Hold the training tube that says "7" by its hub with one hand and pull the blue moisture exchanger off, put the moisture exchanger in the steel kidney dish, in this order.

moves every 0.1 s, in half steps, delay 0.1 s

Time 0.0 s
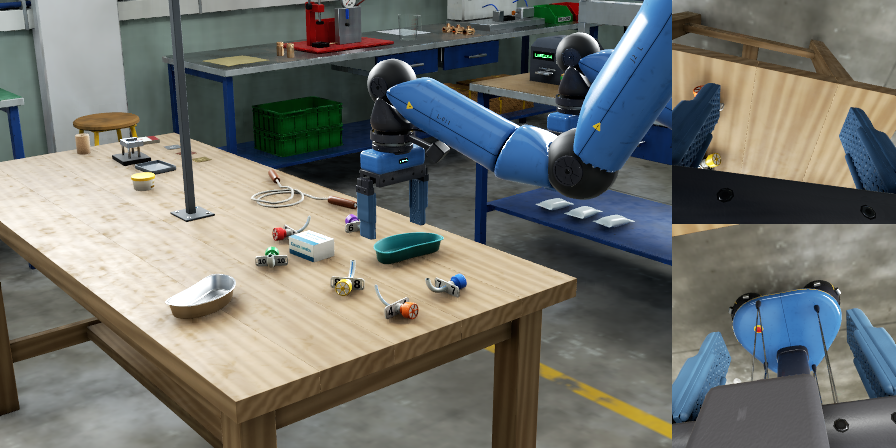C519 R606624655500600500579500561094e671589614 L522625599500600500421500439094e584586553

hold
B501500500
B504501500
L500500500 B508503500
B513505500
B517506500
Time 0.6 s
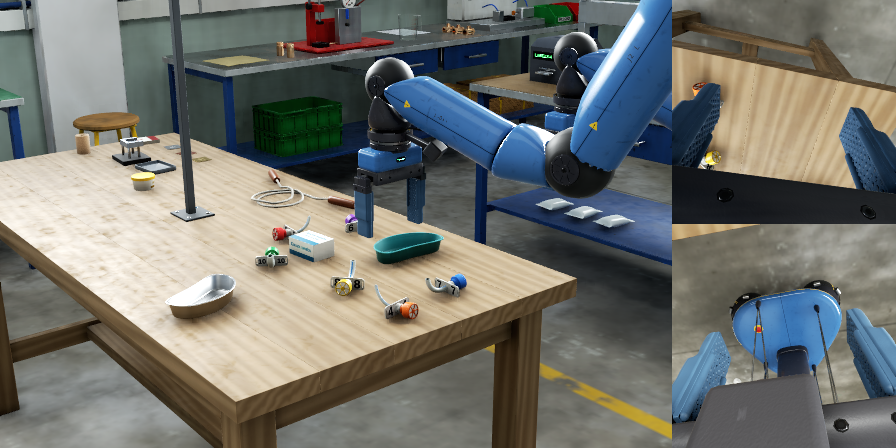C519 R605624656500600500579500561094e669589615 L521624601500600500421500439094e582586554

B521507500
B523508500
B526509500
B529509500
B531510500
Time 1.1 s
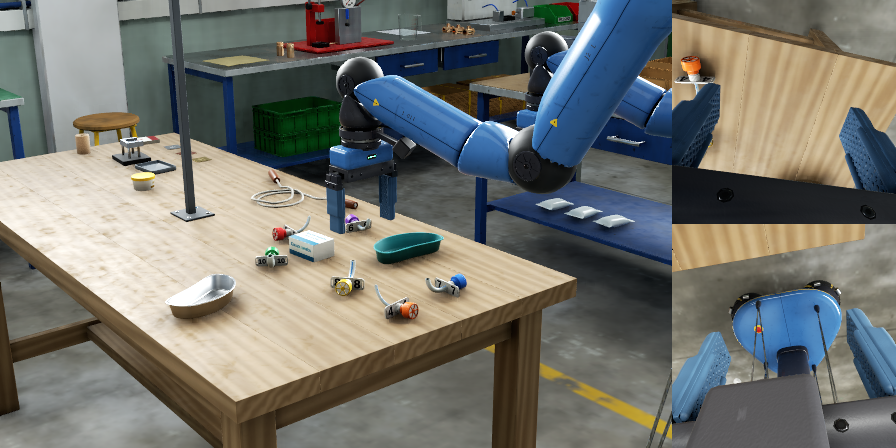C519 R593624664500600500579500561094e659589622 L509625608500600500421500439094e572587561

B532511500
B533512500
B534511500
B534511500
B533511500
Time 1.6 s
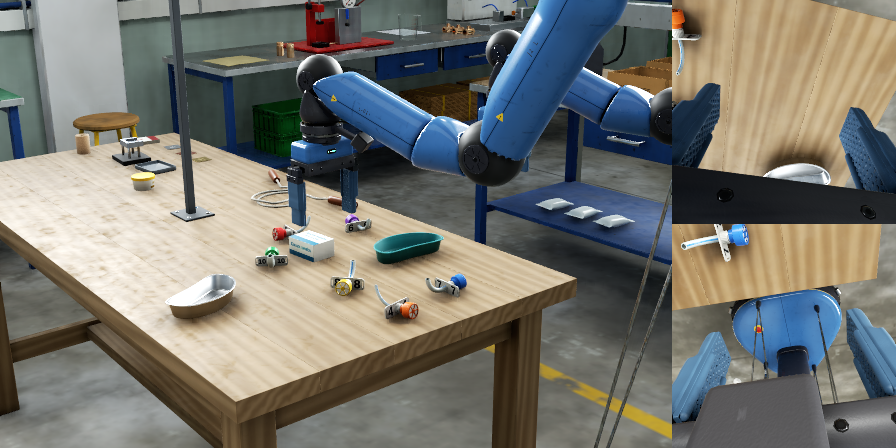C519 R577624675500600500579500561094e643588633 L493625619500600500421500439094e556586572

B531511500
B530511500
B528510500
R502498498 B526509500
B523507500
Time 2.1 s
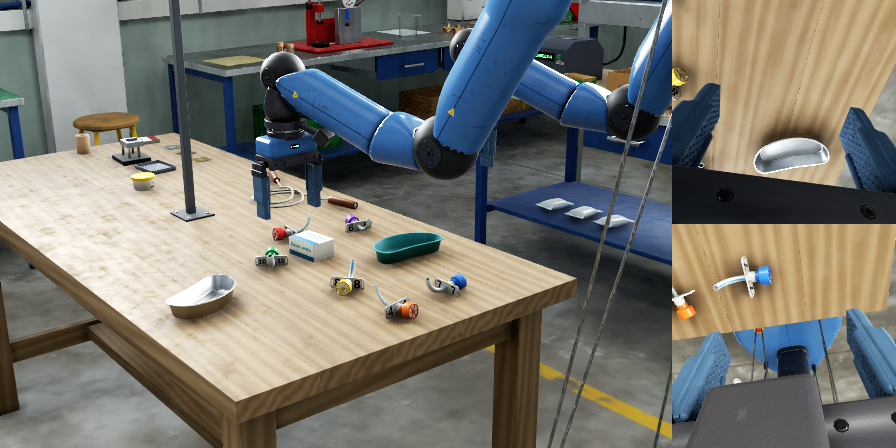C519 R562624684500600500579500561094e628588642 L478625629500600500421500439094e541586581

B519506500
B515505500
B512504500
B508503500
hold
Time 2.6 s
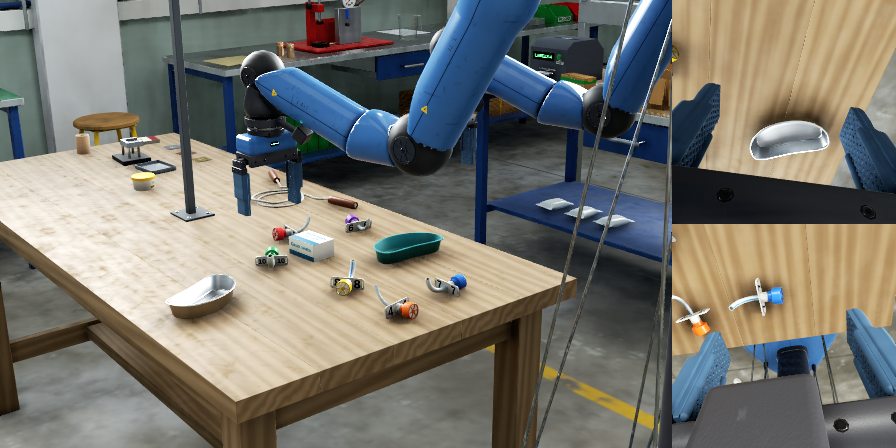C519 R554624690500600500579500561094e619589648 L470625634500600500421500439094e532586587

hold
hold
hold
hold
hold
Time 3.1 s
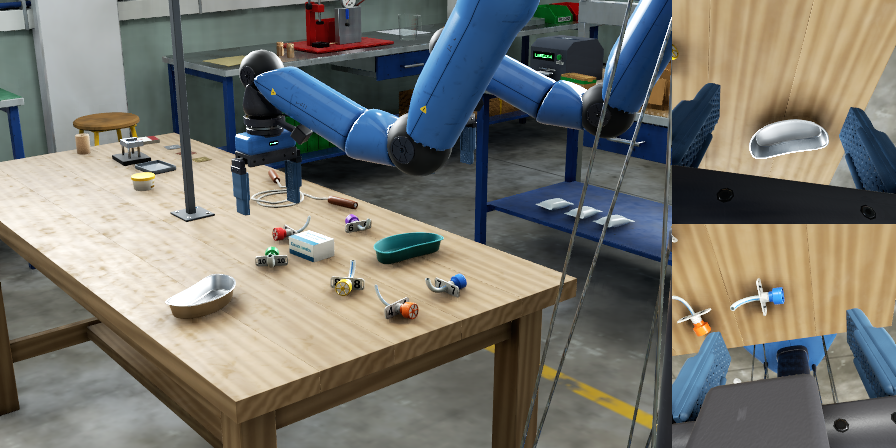C519 R554624689500600500579500561094e618589649 L470625634500600500421500439094e532586588

hold
hold
hold
hold
R508506498500494502460 L520506506499492496471
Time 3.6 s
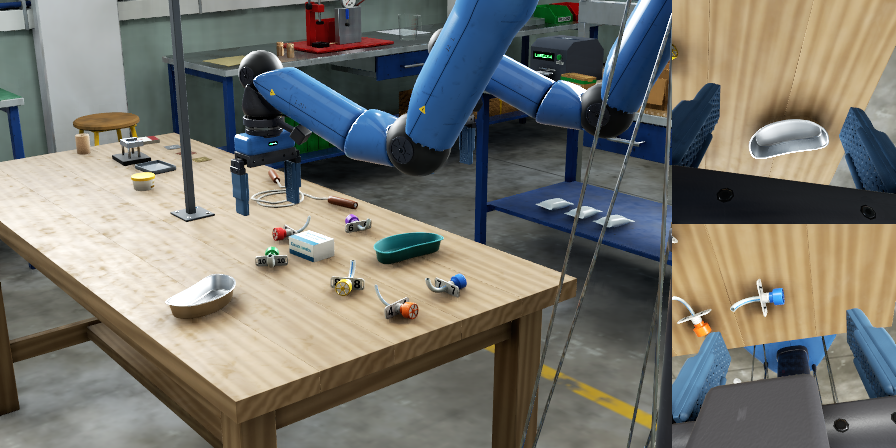C519 R554624690500600500579500561094e618589649 L470625634500600500421500439094e532586588

R516514497501486506460 L538516517498484490500
R523522495502478508460 L558524525497476486500
R527526494504474507460 L571526528497470484500
R529528494504472509472 L576530531498468482500
R529528492504472509500 L576530531498466480500
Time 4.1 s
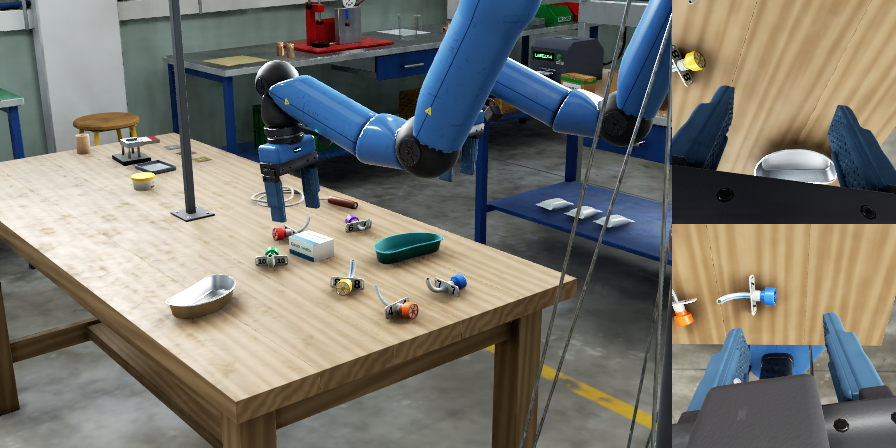C519 R559629689494600501567503574054e625592645 L484631640511599499436506424067e535588588

R527530492504472509500 L576530531496466480500
R525530493502472510500 L574530532496468482500
R527530492502472510500 L574532534498468482500
R527530490504472509500 L574532534498468480500
R525532491504472509500 L574530534498466480500
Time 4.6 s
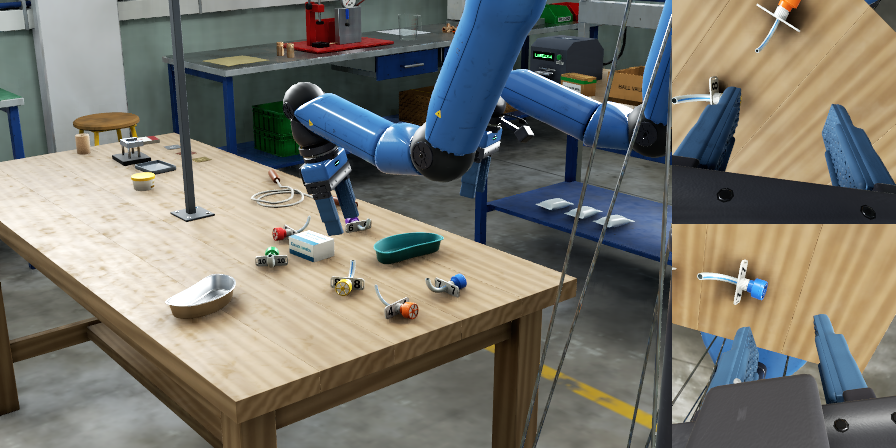C519 R567637686484599501544506590046e637595639 L505640649529596502465513407065e541589589

R525532491502472510500 L574530534498466482500
R525532491502472510500 L574530532498468482500
R520532490504472509500 L572530534498468482500
R518534490504474509500 L570532534498466482500
R518536490504474509500 L572534534496466480500
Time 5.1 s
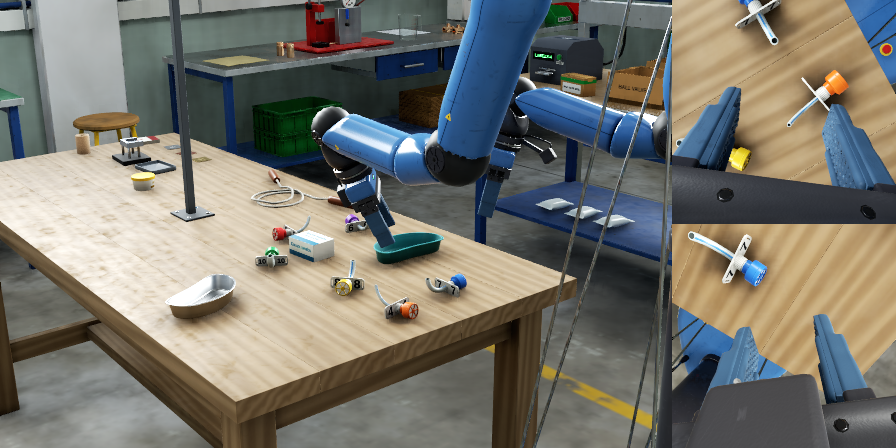C519 R573647684475597499517506598046e646596632 L525648659543590511498513401065e546591588

R516538489504472509500 L572532534498468480500
R514538487502472510500 L570532534498468482500
R507538486502472510500 L569536535498466482500
R501538487504472509500 L569536535498466482500
R493538487504472509500 L566538533498468482500
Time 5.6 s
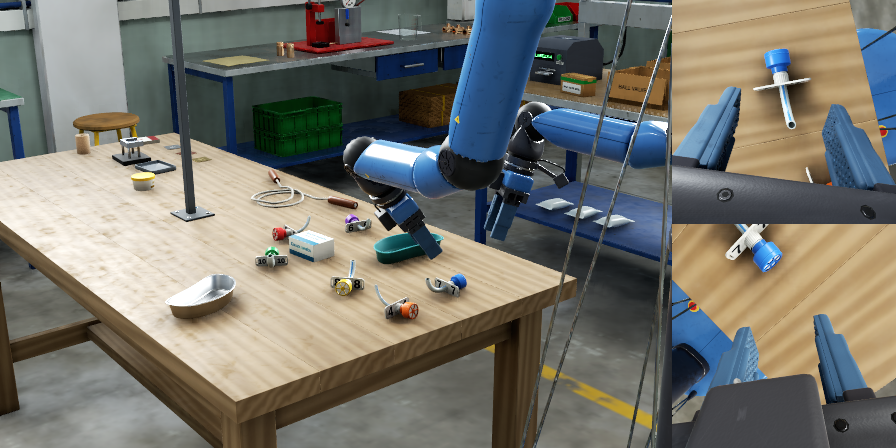C519 R576657681467594493490503599046e651597628 L545658668553581523531507405065e551592587

R487534488502474510500 L561540530498468482500
R486524491502480508500 L543536522499474486500
R489514494503486505500 L523528514500484492500
R491506498 L508514507500492498500
R498502498500498500500 L502504502500498500500
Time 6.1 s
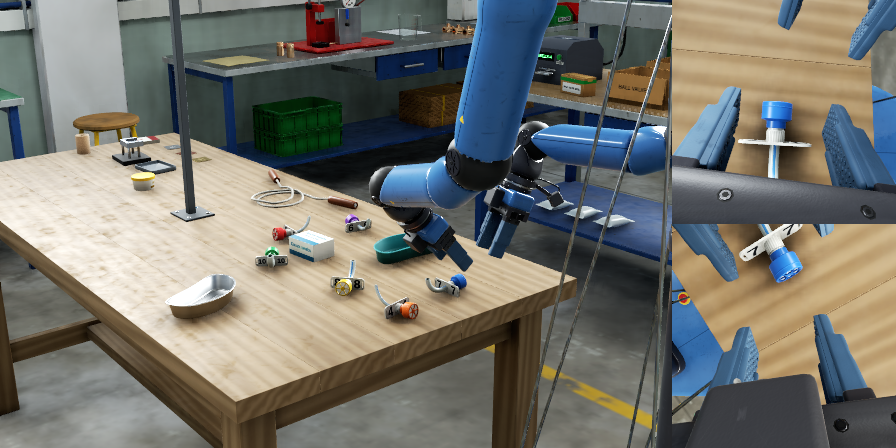C519 R573664678463592489471500596046e650597628 L557667674556575534552500414065e554593587

hold
hold
L498508498500496500460
L496520499500492500460
L496524499502490500460
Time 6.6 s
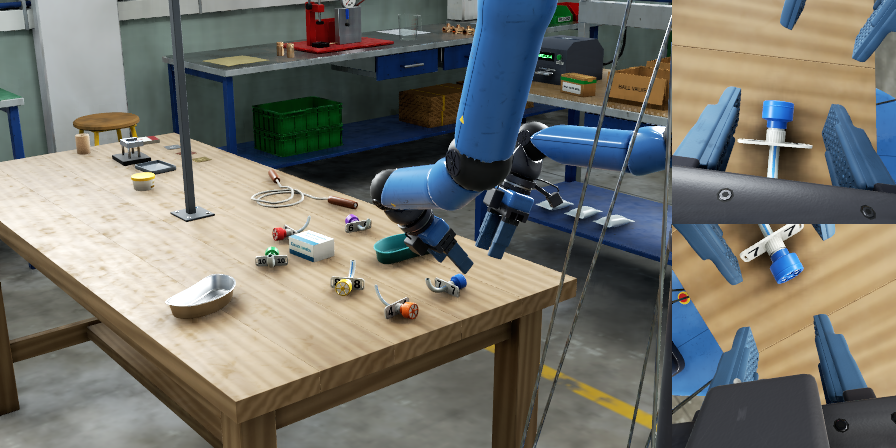C519 R573665678463592489470500596046e650597629 L557669674556575535554500416065e554593587

L496522499502490500500
L498524498500494500460
L500522500500498500470
L500516500
L500512500
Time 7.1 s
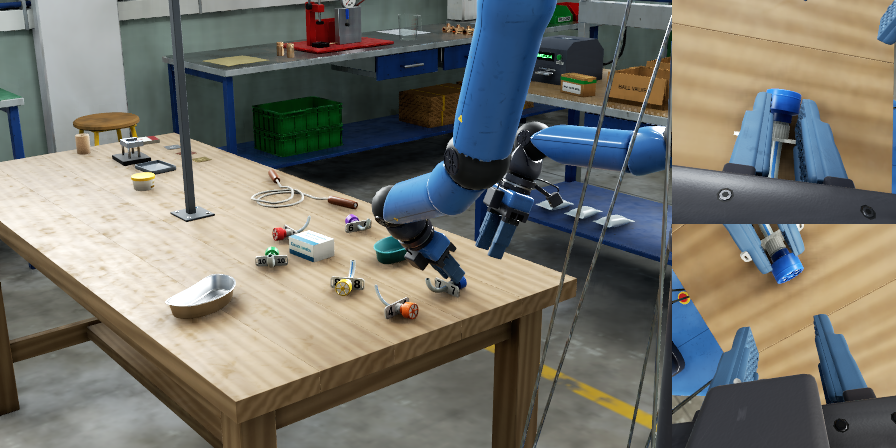C519 R573665678463592489471500596046e650597629 L556675674554575539558500419018e554592588

L500510500
L500508500
hold
hold
hold
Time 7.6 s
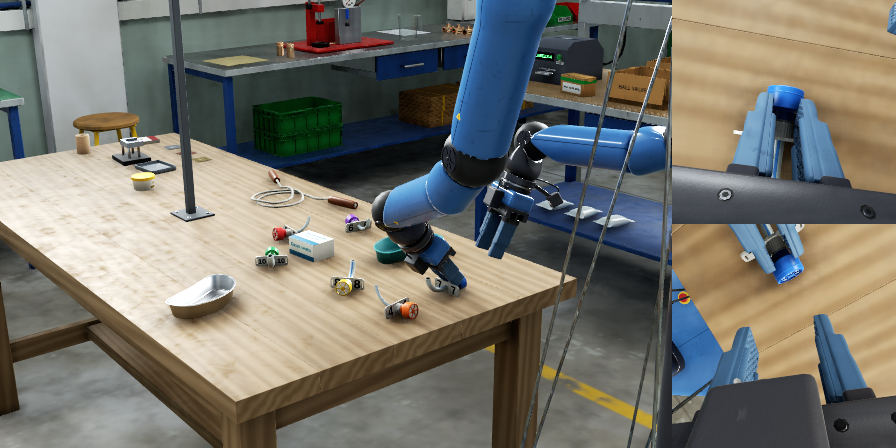C519 R573665678463592489471500596046e650597629 L556677674554575539558500419019e553592589

L500502500500500500489
hold
hold
hold
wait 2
L500496500
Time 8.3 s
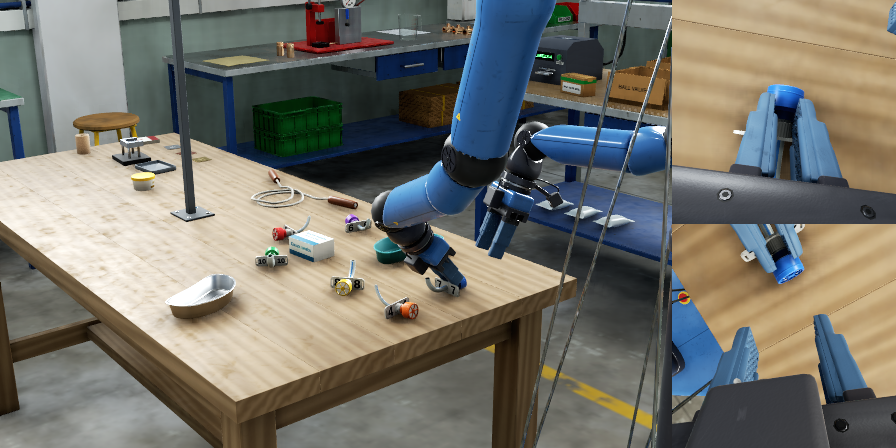C519 R573665678463592489471500596046e650597629 L556677674554574539558501419016e553592589

L502486500
L502470500
L500458498
L500458500500504500500
L502472498500512500500
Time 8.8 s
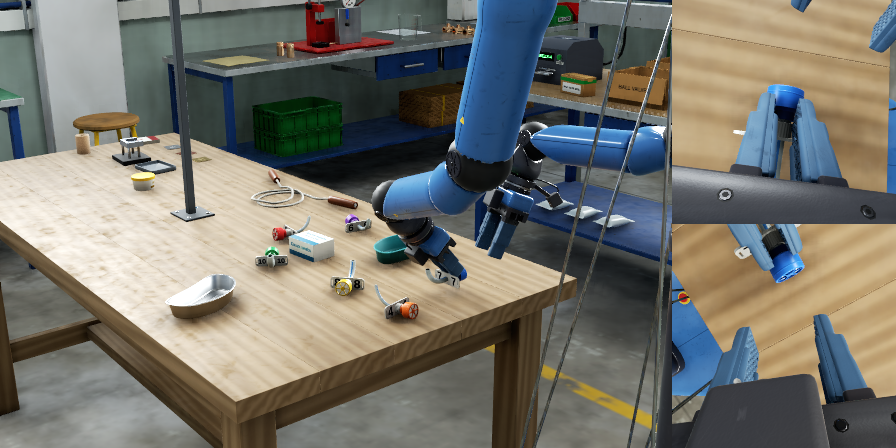C519 R573665678463592489471500596046e650597629 L556671674554575539558500419016e555593585

L502480498500518500500
L500478500500524500500
L502476498500526500500
L501476496500528500500
L501478496500524500500
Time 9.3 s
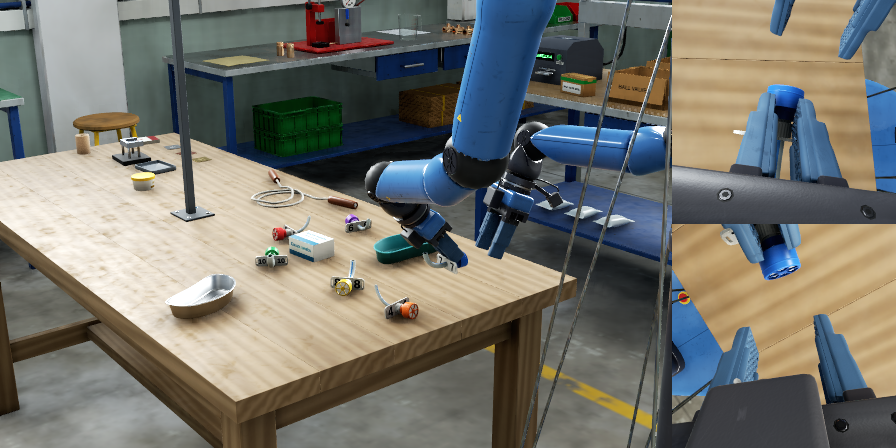C519 R573665678463592489471500596046e650597629 L556664674560575529543501410016e553592589

L502482498498518500500
L502490498500512500500
hold
L500498500
hold
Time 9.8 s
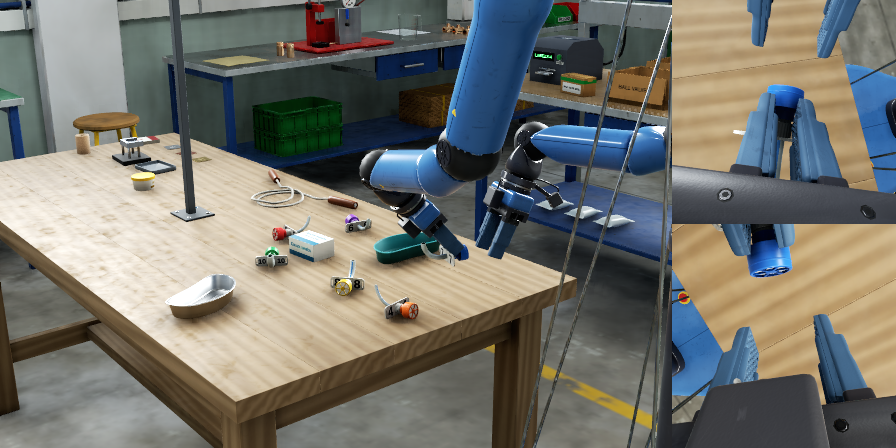C519 R573665678463592489471500596046e650597629 L557661673563575520529501404016e551590593

hold
R480498494
R461498488500500498500
R454498485
R456498487502500498494
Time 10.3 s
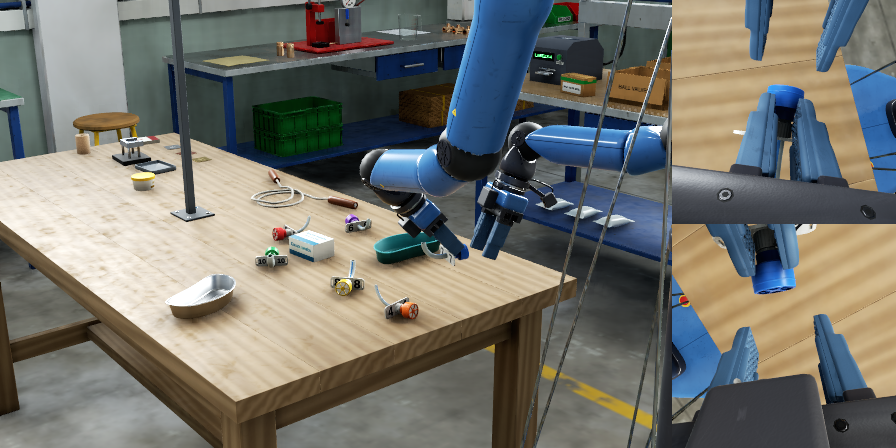C519 R569664677463592489471500596046e648597630 L557660673563575520529501404016e551590593

R469500490
R483500495
R495500497
hold
R500498500500500500460
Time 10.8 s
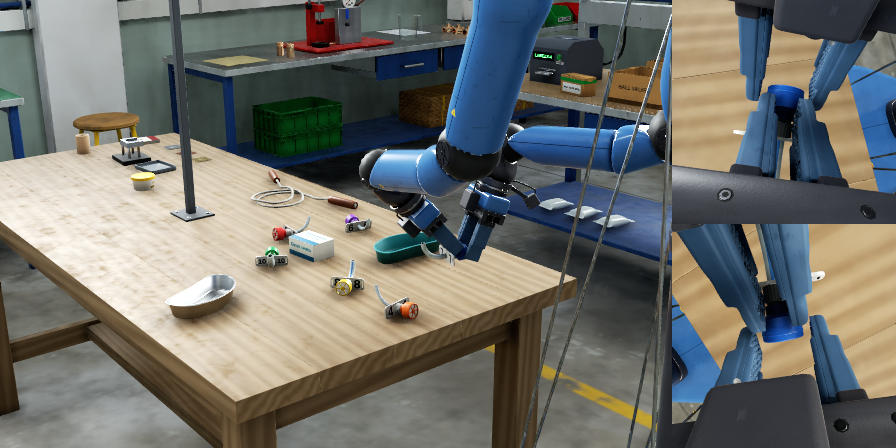C519 R561665675465593489471500596040e645596633 L556660673563575520529501404016e551590593

hold
hold
hold
R502500500
R506498501
R513498503
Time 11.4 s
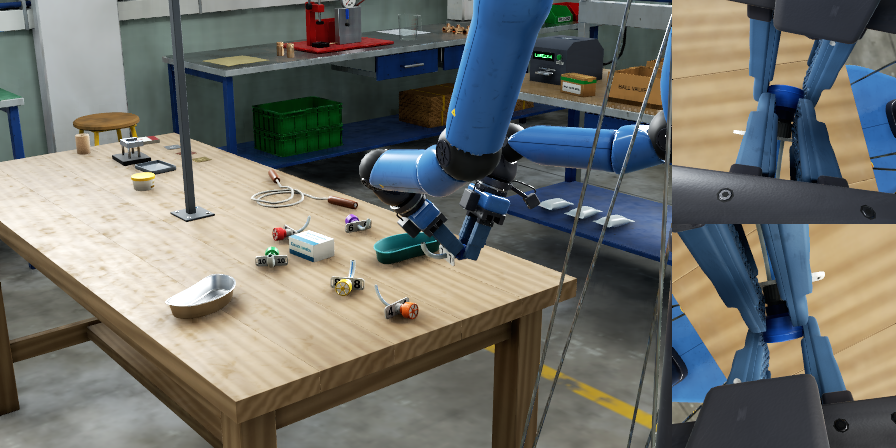C519 R561664675465593489471500596029e645596633 L556660673563575520529501404016e551590593

R517498505
R522498506
R528498506
R533498510
R541498512
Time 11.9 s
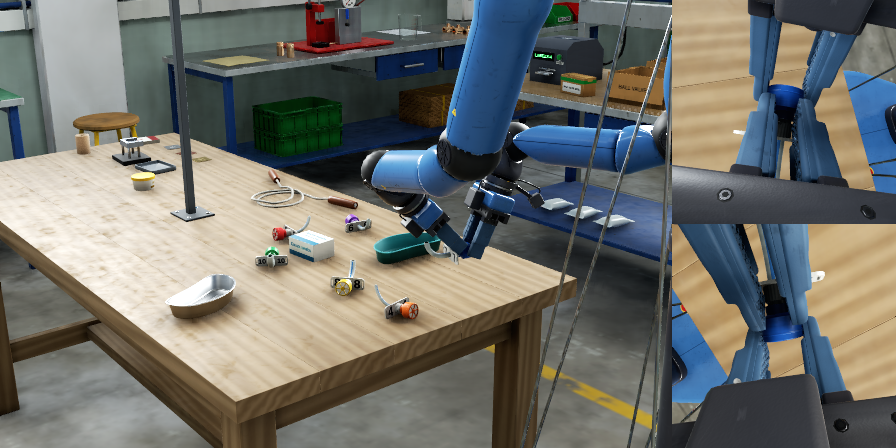C519 R564664675463592489470500596029e646597632 L559660674565573521529501404016e551590593

R535496511
R519498504500500500500
hold
hold
hold
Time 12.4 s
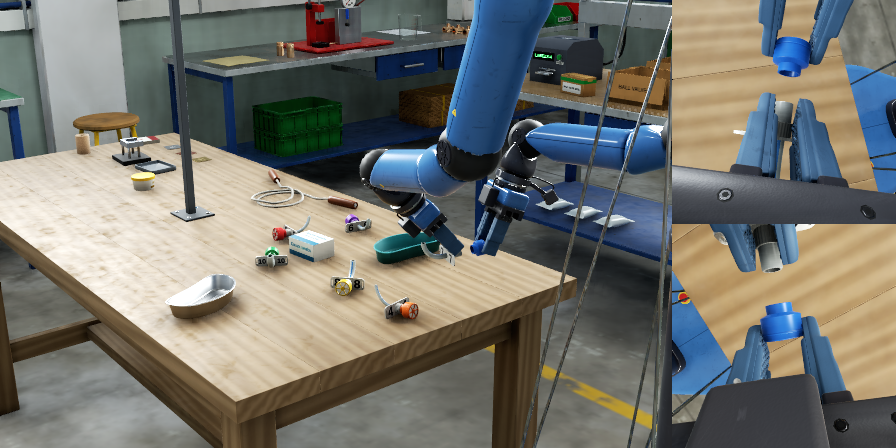C519 R571663677464593489471500596029e649597629 L557660673563575520529501404016e551590592

hold
R515490515500504500500 L500512500500490500500
R534480534500510500500 L500524502498478500500
R543478550500520500500 L501530504498470500500
R548482564500530500500 L499534504500466500500
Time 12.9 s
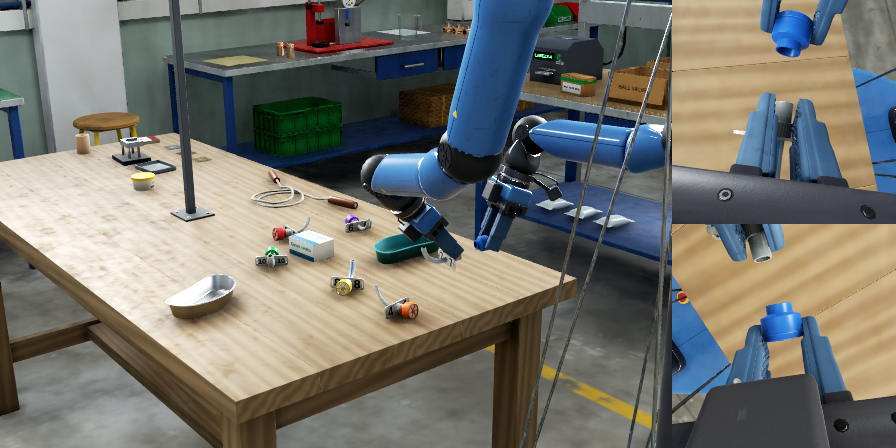C519 R574661681464593490474500597029e650597629 L556663673561575524537500407016e552591591

R550486571500536500500 L496532503500470500500
R548488574500536500500 L498530500500476500500
R546490576502536500500 L498532502500484500500
R546492576502536498500 L500536500
R546494576500536498500 L500528500
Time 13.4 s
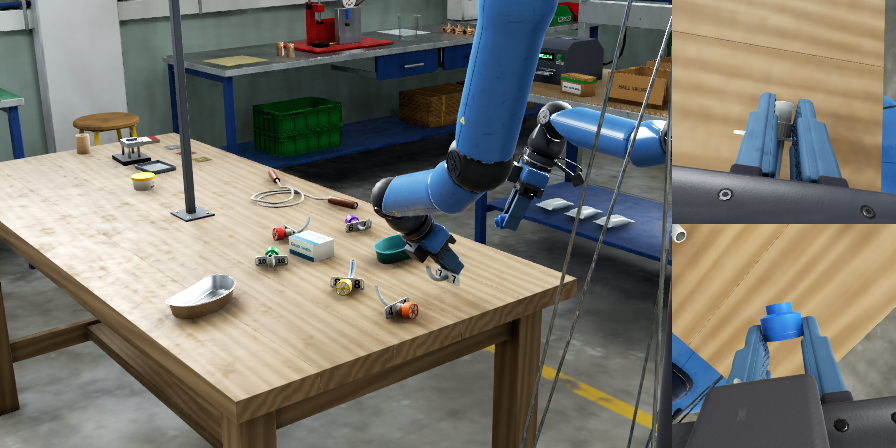C519 R587657700462592502506500600029e649597630 L556672674554575538558499419016e554593586

R547496578500536500500 L500518500500500500529
R547496578502536500500 L500508502
R546496576502536500500 L500502500
R544498575502536500500
R546500576500536500500
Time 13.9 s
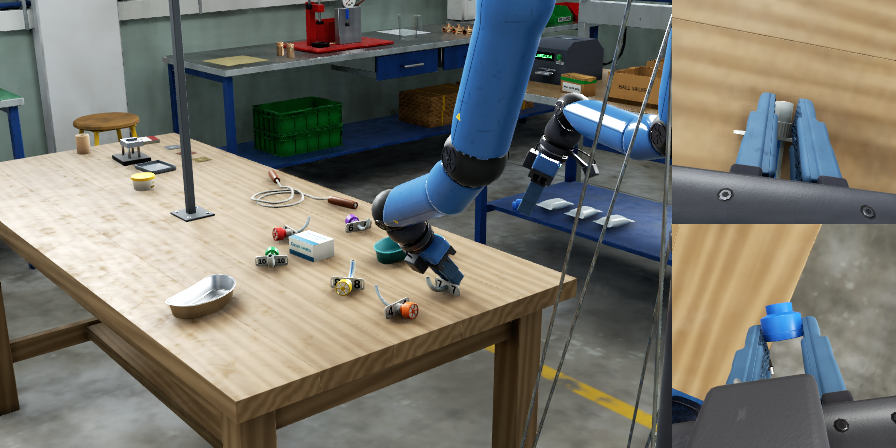C519 R600656722465592515539500592029e647596638 L556677674554575539559499419020e553592589

R546500576500534500500
R545500577502534500500 L500498500
R546502576502536498500 L500484500
R546504576500536498500 L500468500
R546508574500536500500 L500452500
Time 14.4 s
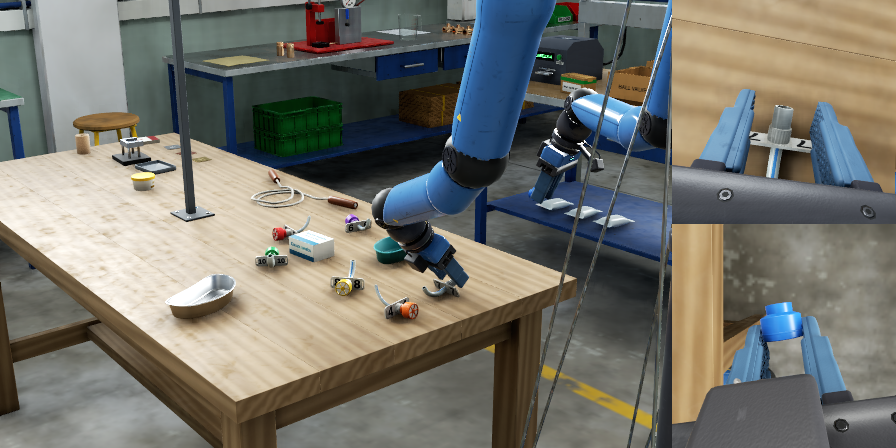C519 R613657743472592526568500574029e646594650 L556675674554575538559499419045e553592588

R543512571500534500500 L500440498
R533514552502526500500 L495428495
R519514531502518500500 L488418492
R509510512 L483432487
R502502502 L482456483
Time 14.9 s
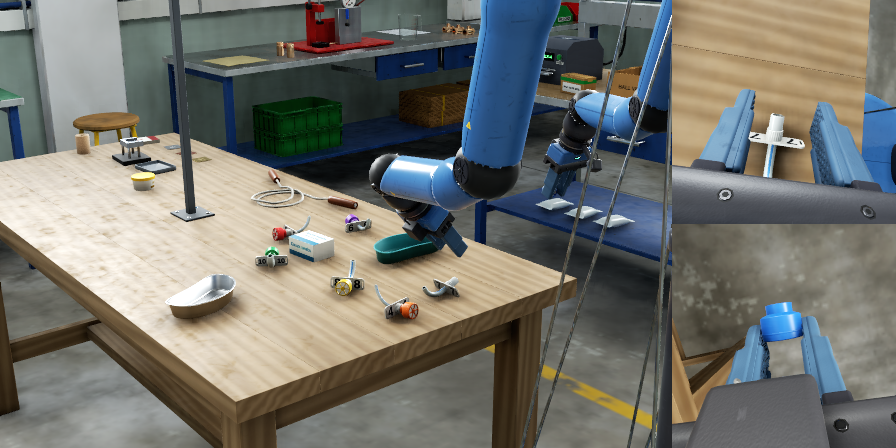C519 R622660759480592533585500553029e645590663 L555658673553575539559500419045e556594580

L488478490
hold
hold
hold
hold
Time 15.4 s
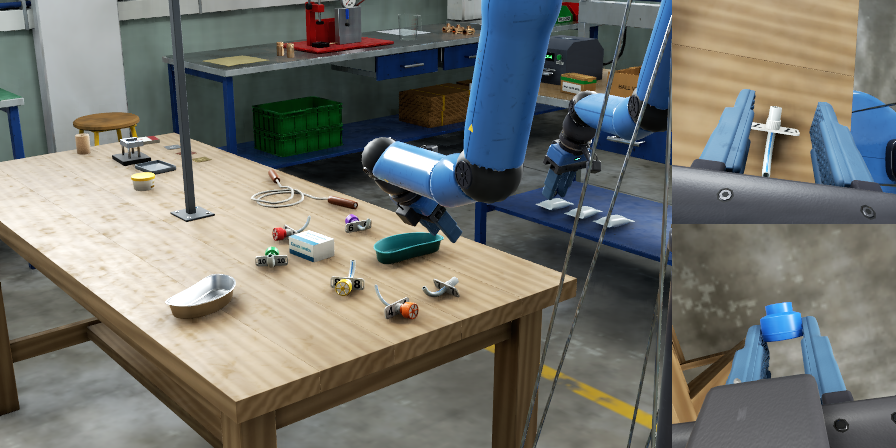C519 R623661760480592533585500552029e645590663 L552652671554575538559499419045e557595578

B500501501
B501508511
B501521528
B502534544
B502539551
